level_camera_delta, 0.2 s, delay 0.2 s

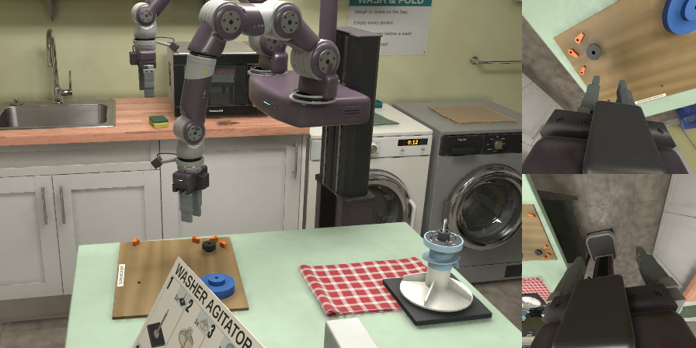R -340 405 1870, -1 100 0, -32 -1 95, 94. L -164 636 1459, 1 100 0, -41 0 -91, 33. Base. Camera 761, 1 34 94, 100 -2 0

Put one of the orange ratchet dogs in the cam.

R500500500500500500500 L401523533501493501500 B500500500
